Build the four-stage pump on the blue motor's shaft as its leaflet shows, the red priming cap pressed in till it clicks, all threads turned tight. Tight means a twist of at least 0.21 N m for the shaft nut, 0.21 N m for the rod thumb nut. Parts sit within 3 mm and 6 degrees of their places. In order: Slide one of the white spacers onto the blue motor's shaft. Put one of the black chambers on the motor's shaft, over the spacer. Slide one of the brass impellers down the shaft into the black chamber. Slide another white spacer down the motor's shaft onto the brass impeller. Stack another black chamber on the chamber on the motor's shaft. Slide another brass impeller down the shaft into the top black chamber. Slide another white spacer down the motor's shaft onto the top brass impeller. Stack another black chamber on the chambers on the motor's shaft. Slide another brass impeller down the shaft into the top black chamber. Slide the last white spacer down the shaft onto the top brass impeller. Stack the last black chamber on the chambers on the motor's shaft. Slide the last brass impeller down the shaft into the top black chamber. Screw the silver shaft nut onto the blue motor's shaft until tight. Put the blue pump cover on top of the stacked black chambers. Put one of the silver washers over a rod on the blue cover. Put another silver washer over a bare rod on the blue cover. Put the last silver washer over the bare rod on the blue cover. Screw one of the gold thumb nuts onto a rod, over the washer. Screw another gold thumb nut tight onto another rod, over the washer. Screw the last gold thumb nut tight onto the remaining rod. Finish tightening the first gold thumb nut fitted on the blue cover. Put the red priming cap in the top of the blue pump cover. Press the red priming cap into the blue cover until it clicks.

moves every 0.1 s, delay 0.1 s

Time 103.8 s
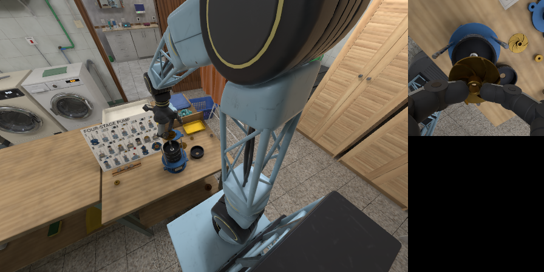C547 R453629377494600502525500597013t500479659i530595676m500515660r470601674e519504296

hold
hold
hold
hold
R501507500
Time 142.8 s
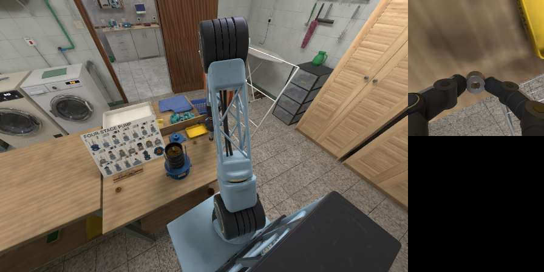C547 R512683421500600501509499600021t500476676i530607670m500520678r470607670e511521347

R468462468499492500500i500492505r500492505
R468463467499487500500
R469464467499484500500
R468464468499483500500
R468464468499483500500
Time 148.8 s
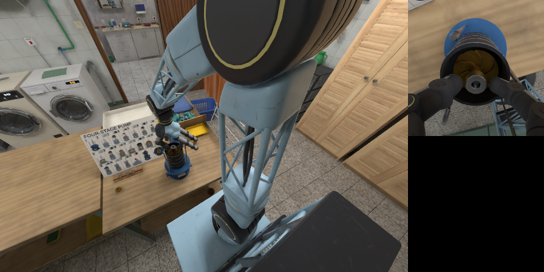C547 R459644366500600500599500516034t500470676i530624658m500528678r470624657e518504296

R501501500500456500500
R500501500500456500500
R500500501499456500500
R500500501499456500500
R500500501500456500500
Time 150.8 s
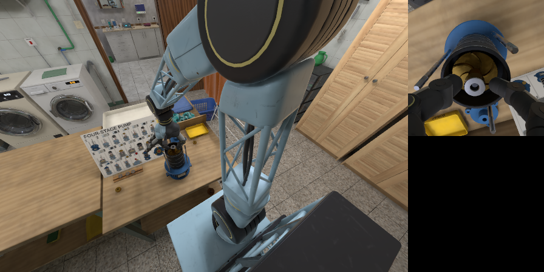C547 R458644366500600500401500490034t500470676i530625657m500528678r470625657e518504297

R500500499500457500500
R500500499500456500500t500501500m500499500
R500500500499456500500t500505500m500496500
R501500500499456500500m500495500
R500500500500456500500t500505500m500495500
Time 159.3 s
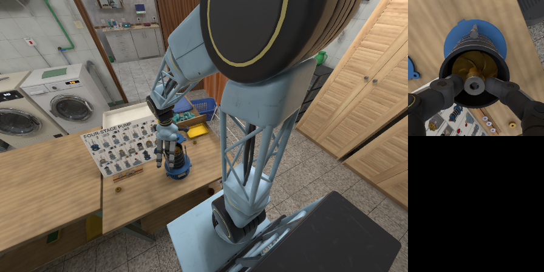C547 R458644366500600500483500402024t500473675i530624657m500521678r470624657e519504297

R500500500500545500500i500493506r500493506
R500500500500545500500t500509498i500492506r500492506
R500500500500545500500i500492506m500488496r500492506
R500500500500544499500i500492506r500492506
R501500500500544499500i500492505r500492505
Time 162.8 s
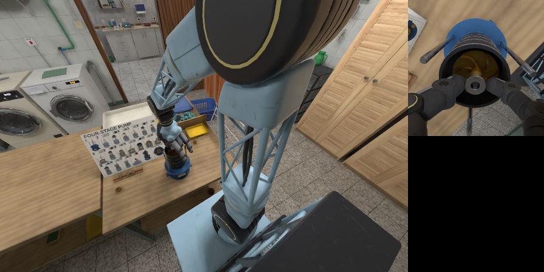C547 R458645365500600500588500452026t500474676i530594676m500523678r470594676e518504296

Rm500504500
R500500500500496500500t500499500i500514493r500513493
R500500500500482500500i500520489r500516491
R501500500500466500500i500517490r500521487
R501500501500458500500i500516489r500514491
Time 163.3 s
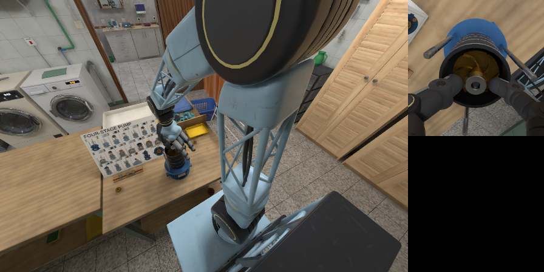C547 R458645365500600500594500467034t500470676i530610668m500527678r470608669e518504297

R501500501500456500500i500511491r500509494
R500500501499457500500i500508493r500507495
R500500500499457500500i500503497r500506495
R500500500500457500500i500503497
R500500500500456501500i500503497
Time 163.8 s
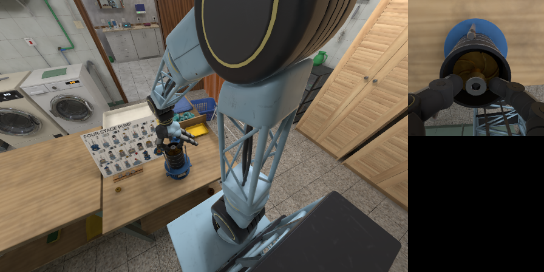C547 R459645366500600500591500541033t500471676i530620661m500527678r470623658e517504297

R500499500500456501500i500503497
R500500501499457500500i500503497
R500500500500457500500i500503497r500501500
R500500500500457500500i500503497
R501499500500457500500
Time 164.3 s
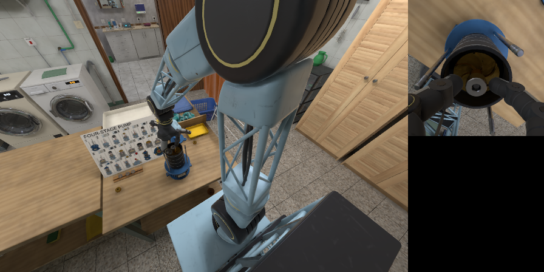C547 R458645366500600500537500593033t500471676i530617664m500527678r470625657e518504297

R500499501500457500500
R500500501499456500500
R500500500499456500500i500506495
R500500500500457500500
R500500500500457500500
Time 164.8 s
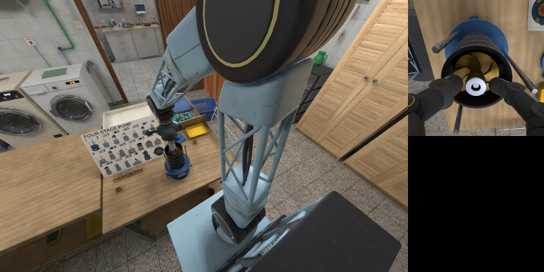C547 R458645366500600500463500593033t500471676i530616664m500527678r470625657e518504297

R500500500500457500500i500505496
R500500500499457500500i500505496
R500500500499457500500i500505496
R500500500500457500500i500504496
R500500500500457501500
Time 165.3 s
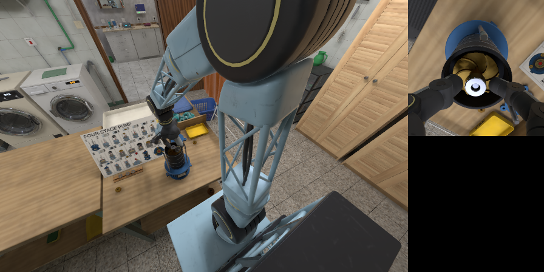C547 R458645366500600500409501542033t500471676i530622659m500527678r470625657e518504298

R500500500500456501500
R500500500500456500500
R499500500500457500500
R499500500500457500500
R500500500499457500500
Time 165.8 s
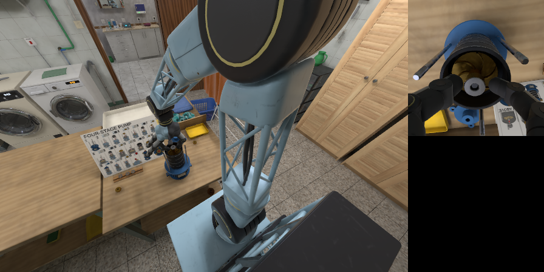C547 R458645366500600500405500468033t500471676i530624657m500527678r470625657e518504298

R501500499500457500500
R500500499500457500500t500503500m500498500
R500500499500457500500t500505500m500496500
R500500500500457500500
R500500500500456500500t500499500m500496500
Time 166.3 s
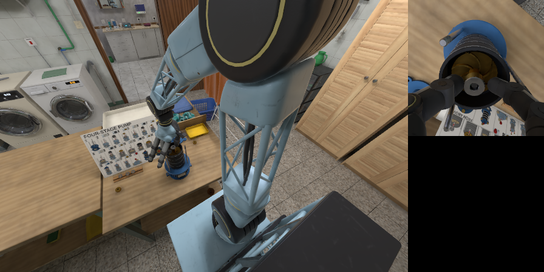C547 R458645366500600500454500411029t500473676i530624657m500525678r470625657e518504298

R501499499500456500500t500498500m500496500
R500500500500462500500m500496500
R500500500500491500500t500503499m500499499r500499501
R500500500500522500500t500507498i500496504m500494498r500497503
R500500501500541500500t500511497i500493506m500489496r500493506
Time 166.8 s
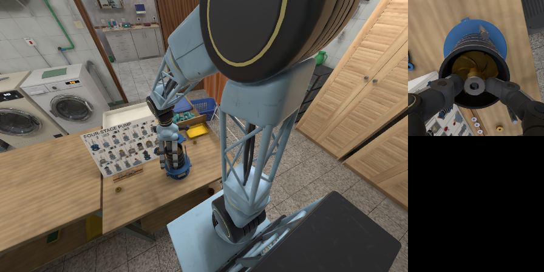C547 R458645365500600500499500400026t500472676i530624657m500521677r470625657e519504297

R500500501500544500500t500511497i500493506m500488496r500492507
R500500500500544500500i500492506m500488496r500492507
R500500500500543500500i500492506r500492506
R500500500500544500500i500492506r500492506
R500500500500544500500i500492505r500493505
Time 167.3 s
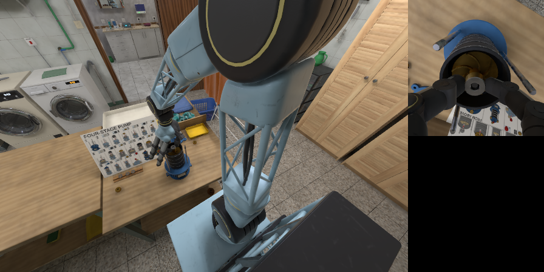C547 R458645366500600500425500434021t500475675i530612667m500520677r470612667e518504298

R500500500500543500500i500492505r500494504
R500500500500543499500i500492505r500498502
R500500500500543499500i500492505r500498501
R500500500500544500500
R501500500501544500500r500499500
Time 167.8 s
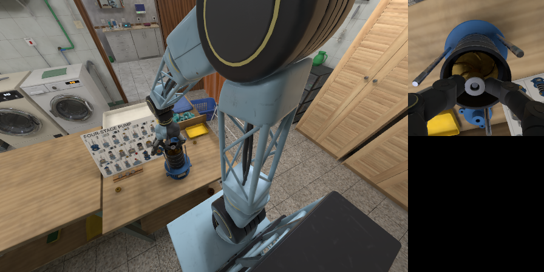C547 R458645366500600500400500496021t500475675i530602674m500519677r470606671e518504298

R501500500500544500500
R500500499500543500500
R500500499500543500500
R501500499500543500500
R500500499500543500500
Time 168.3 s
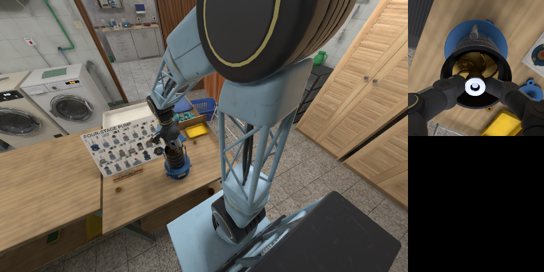C547 R458645366500600500425500566021t500476675i530600675m500520677r470601674e518504298

R500500499500543500500
R500500499500544499500
R500500499500544499500
R500500499500544500500
R500500499500543500500
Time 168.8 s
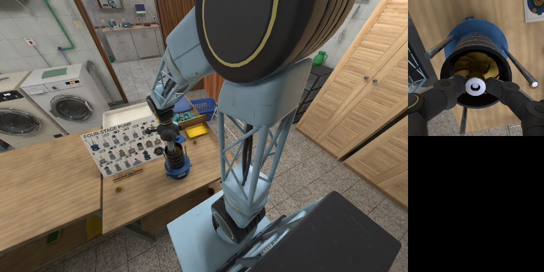C547 R459645366500600500491500600021t500476675i530600675m500520677r470601674e518504298

R500500499500543500500
R500500499500543500500
R500500499501544500500
R500500499500544500500
R500500499500544500500
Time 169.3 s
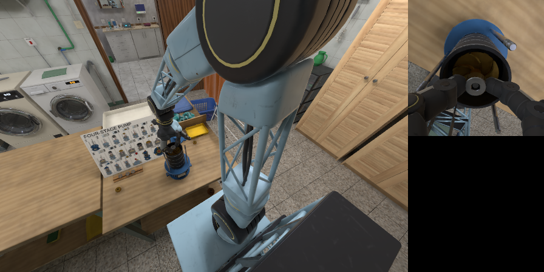C547 R459645366500600500562500578021t500476675i530600675m500520677r470601674e518504297

R500500499500543500500
R500500499500543500500
R500500499500543500500
R499500499500544500500t500507498r500506497
R499500499500544500500t500504499m500494498r500503498
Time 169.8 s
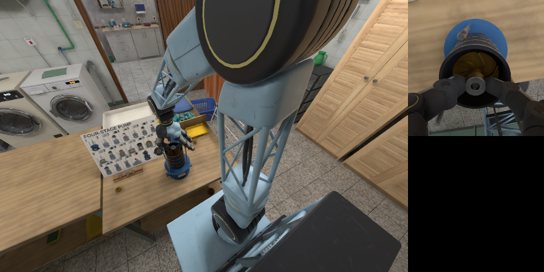C547 R459645366500600500599500514021t500476675i530600675m500520677r470601674e518504297

R499500499500544500500t500499500m500500501r500499500
R500500499500541500500m500501500r500496502
R500500500500528499500t500499500r500495503
Rt500499500m500500499r500497502
R500500500500502500500t500499500i500503498m500502500r500500501
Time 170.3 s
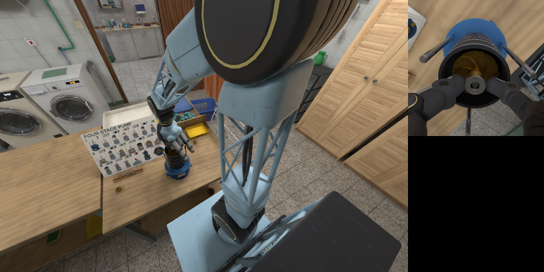C547 R458645366500600500588500453025t500474676i530600675m500522678r470600675e517504297

Rt500496500i500505497m500504500r500504498
Rr500506497
hold
R500500501500492500500t500499500i500509494r500509494
R500500500500476500500i500514490r500511492
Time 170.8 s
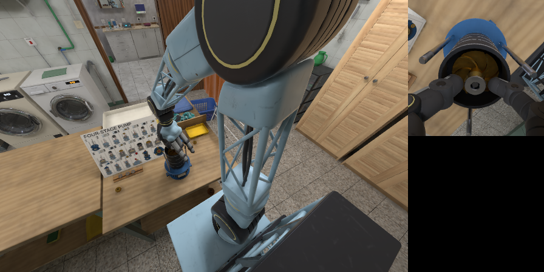C547 R459645365500600500588500453033t500471676i530604672m500526678r470603673e518504297

R500500500500462500500i500515489m500501500r500516488
R500500500500456500500i500513490r500512491
R501499501500455500500
R501500501500455500500i500505496r500507494
R500500500499455500500r500505496
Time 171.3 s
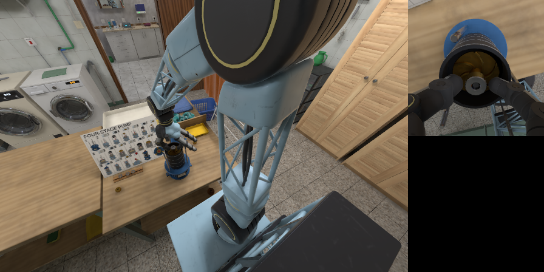C547 R459645366500600500598500519033t500471676i530622659m500527678r470615665e518504297

R500500500499456500500r500505496
R500500501500456501500i500501499r500505496
R501500501500456501500r500505496
R500500500500455500500r500505496
R499500500500455500500r500505495
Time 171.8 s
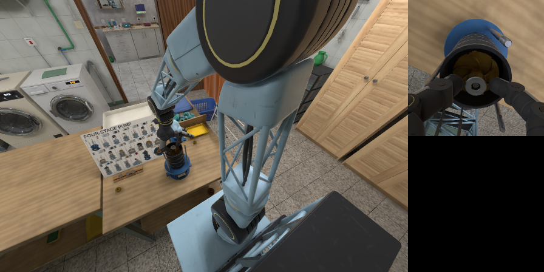C547 R459645366500600500557500582034t500471676i530624657m500527678r470620661e518504297

R500500500499456500500
R501499500499456500500r500504496
R500499501500456500500r500503497
R499500500500455500500r500503497
R500500500500455500500r500503497
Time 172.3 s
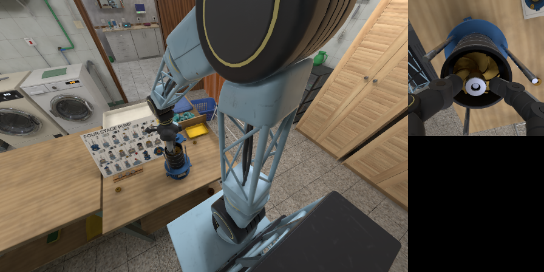C547 R458645366500600500483500598034t500471676i530625657m500527678r470621661e518504297

R500500501499455500500r500503497
R500500500499456500500r500503497
R500500500500456500500r500503497
R500500500500456501500r500503497
R500500500500455501500r500503497
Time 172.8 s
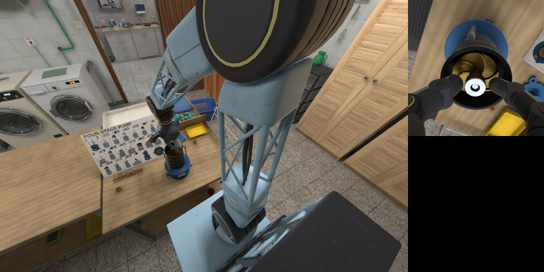C547 R458645366500600500418500557034t500471676i530625657m500527678r470618663e518504298

R500500500500455500500r500503497
R500500500500456500500
R500500500500456500500r500505496
R500500500499456500500r500506495
R500500500500455500500
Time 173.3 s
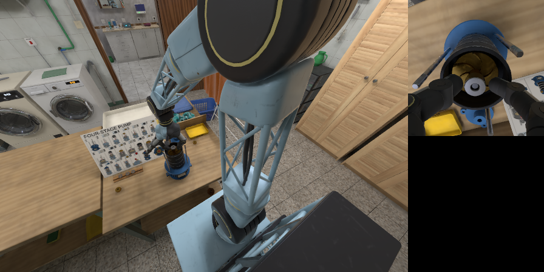C547 R458645366500600500401500483034t500471676i530625657m500527678r470617664e518504298

R500500500500455500500r500505496
R500500499500456500500r500505496
R500500499500456500500
R500500500500456500500r500504496
R500499500500455500500t500502500m500498500
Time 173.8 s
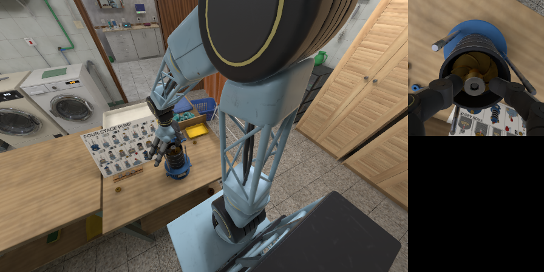C547 R458645366500600500442500419033t500471676i530625657m500527678r470622659e518504298

R500500500500455500500t500504500m500496500r500502498
R500500499500455500500t500504500
R501500499499456500500t500504500m500496500
R500500500499456500500t500499500m500496500
R500500500500461500500m500496500
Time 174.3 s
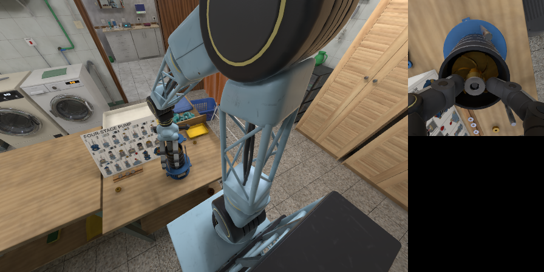C547 R458645366500600500516500401026t500473676i530625657m500523678r470625657e519504298

R500500499500490500500t500503499i500499501m500497499r500499501
R500499500500523500500t500507498i500494505m500491497r500493506
R500500501500542500500t500511497i500493506m500487495
R500500501501545500500t500510497i500492506r500492506
R500500500501545500500i500492506m500487495r500492506
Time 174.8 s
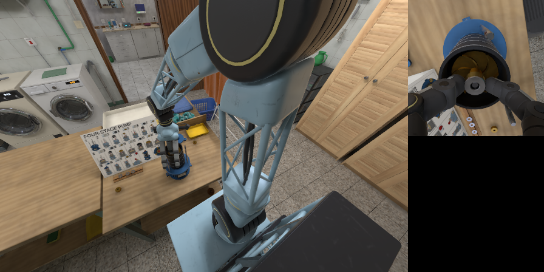C547 R458645366500600500503500400022t500475675i530619661m500520677r470619662e519504298

R500500500500545500500t500509497i500492506r500492506
R500500500500545500500i500492505r500492505
R500500500500545500500i500492505r500492505
R501500500500545500500i500492505r500492505
R501500500500544500500i500492505r500492505
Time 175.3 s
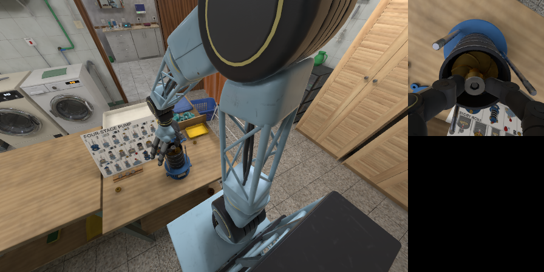C547 R458645366500600500431500428022t500475675i530608669m500520677r470607670e518504298

R501500500500544499500i500492505r500492505
R501500500500544499500i500492504r500493503
R501500499500545500500
R501499499500545500500
R501500499500545500500i500497501r500497501
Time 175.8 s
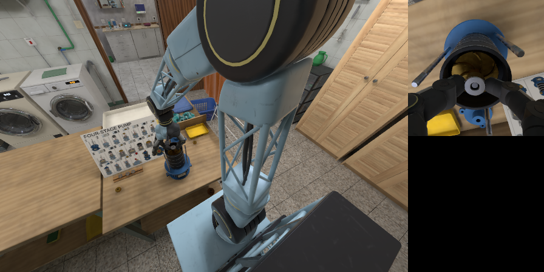C547 R458645366500600500400500505022t500475675i530597675m500520677r470597675e518504298

R500500500500544500500
R500499499500544500500
R500500499500545500500
R500500499500545499500
R500500499500545499500
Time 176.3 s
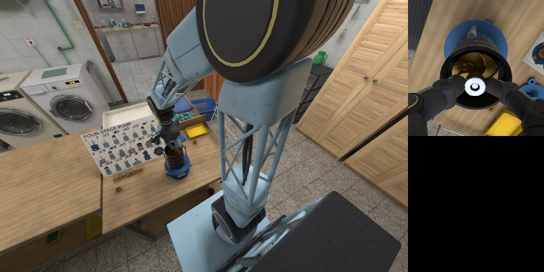C547 R458645366500600500427500568022t500475675i530594676m500520677r470594676e518504298

R500500499500545500500
R500499499500545500500
R500500499500544500500
R500500499500544500500
R500499499501545500500
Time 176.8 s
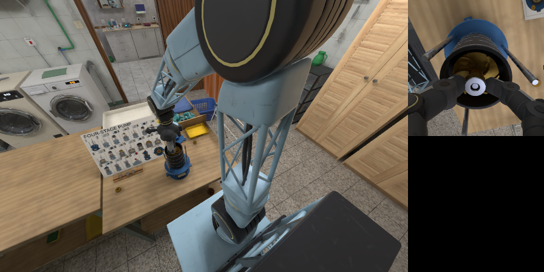C547 R459645366500600500496500600021t500476675i530594676m500520677r470594676e517504298

R500500499500545500500
R500500499500545500500
R500500499500545500500
R500499499500545500500
R499499499500544500500
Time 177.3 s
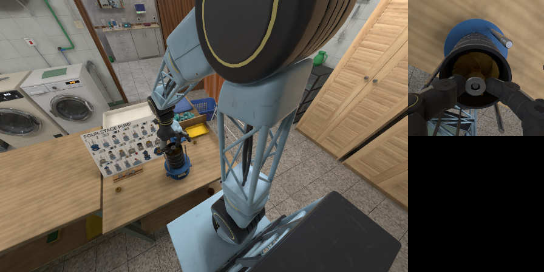C547 R459645366500600500568500573021t500476675i530594676m500521677r470594676e518504297

R499500499500544500500
R499500499500544499500
R500500499500545499500
R499500499500545500500t500505498m500491497
R500499499501545500500t500501500m500498500
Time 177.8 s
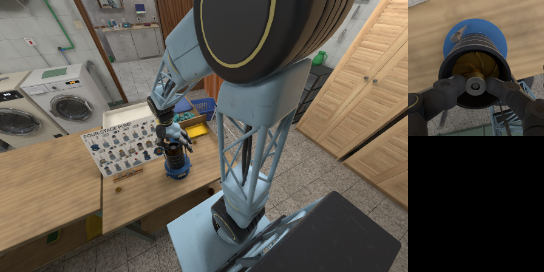C547 R459645366500600500600500505021t500476675i530594676m500521677r470594676e517504297

R500499499501544500500t500499500m500501500
R499500499500534500500
R500500500500517500500t500499500m500501500
R500500501
Rt500497500m500503500
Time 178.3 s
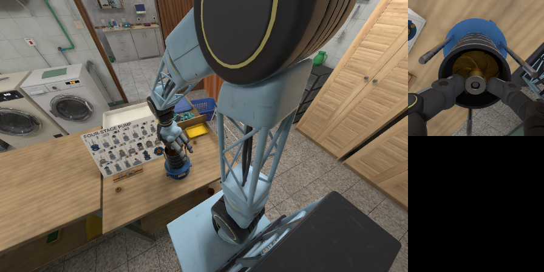C547 R458645365500600500588500452026t500474676i530594676m500523678r470594676e517504297

hold
hold
R500500500500483500500i500513494m500502500r500513494
R501500500500467500500i500517491r500517491
R501500500499457500500t500499500i500517490m500502500r500517490
R501500500499457500500i500516489r500516489
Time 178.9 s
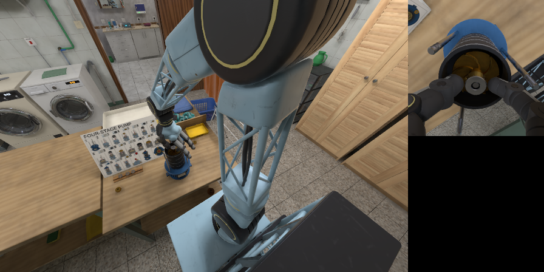C547 R459645365500600500598500480032t500471676i530607670m500526678r470607670e517504297

R500500501500457501500i500514489r500514490
R500500501500456501500i500511492r500511492
R500500500500455500500i500506495r500506495
R500500500500455500500
R500500500500456500500i500501499
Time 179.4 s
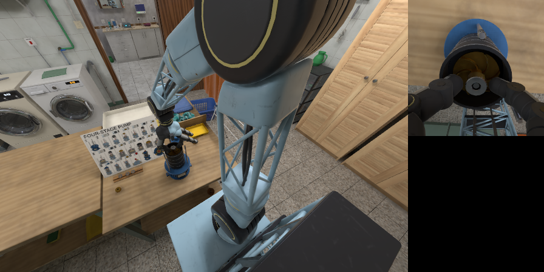C547 R458645366500600500584500554034t500471676i530624658m500527678r470623658e517504297

R501499501499456500500
R500500501499455500500r500502498
R500500501500455500500
R500500500500455500500
R500499500500456500500
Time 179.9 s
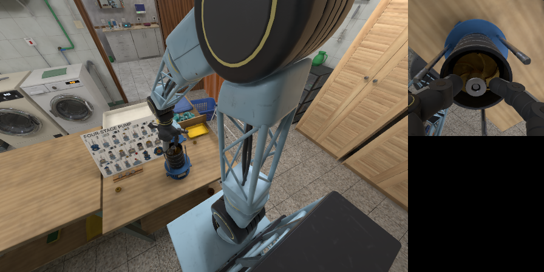C547 R459645366500600500521500598034t500470676i530625657m500527678r470623659e517504298

R500500500499456500500
R500500500499455500500
R500500500499455501500
R500500501500455501500
R500500500500456500500
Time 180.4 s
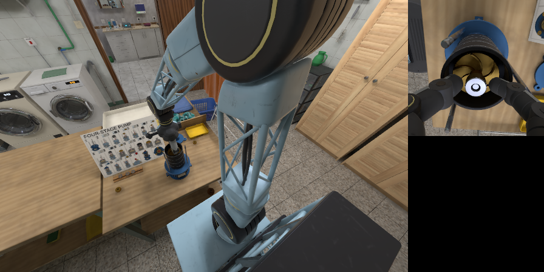C547 R458645366500600500446500584034t500470676i530625657m500527678r470623659e518504298

R499500500500455500500
R499500500500455500500
R500500500500455500500
R501500500500456500500
R500500500499456500500
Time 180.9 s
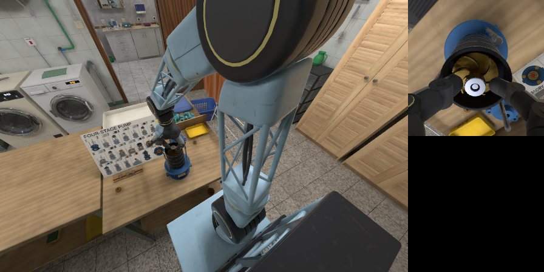C547 R458645366500600500402500521034t500470676i530625657m500527678r470623659e518504298

R500500500499456500500
R500500500500455500500
R500500499500455500500
R500500499500455500500
R500500500500455500500
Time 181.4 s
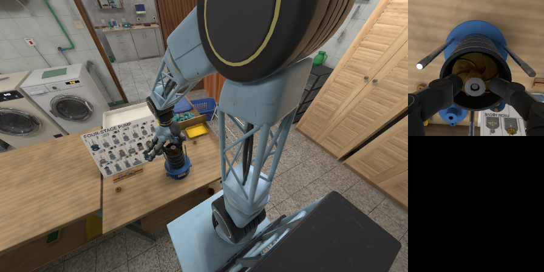C547 R458645366500600500420500440034t500470676i530625657m500527678r470623659e518504298

R500500500500456500500t500501500r500502498
R500499500499456500500t500504500m500496500
R500500499499456500500t500507500m500494500
R500500499500463500500t500510500m500491500
R500500500500482500500t500501500m500499500
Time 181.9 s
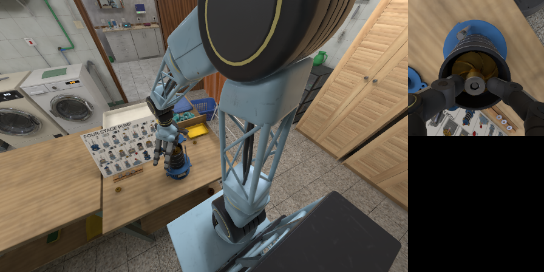C547 R458645366500600500477500403026t500474676i530625657m500523678r470622660e518504298

R500500500500502500500t500507497i500496503m500490496r500501499
R500500500500517500500t500517492i500493506m500475488r500498502
R500500500500527500500t500527487i500493506m500462479r500494505
R500499500500536500500i500492506r500492506
R500499500500542500500t500528488i500492506m500462480r500491506
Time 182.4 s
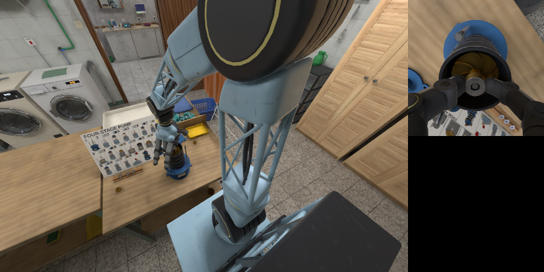C547 R458646366500600500462500408019t500477675i530618662m500519676r470618663e518504298

R500499500501544500500i500492506r500494504
R500499500501545500500t500527488i500492505r500498501
R500499500500545500500i500492505
R500499500500545500500i500492505r500503498
R500499500500544500500i500492505
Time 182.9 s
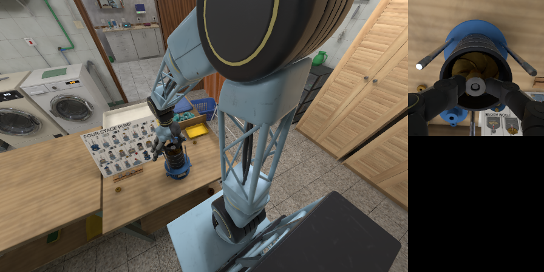C547 R458646366500600500408500461019t500477675i530606670m500519676r470604673e518504298

R500499499501544500500i500492504
R500499499500545500500
R500499499500545499500
R500499500500545499500i500497501
R500499499500544500500
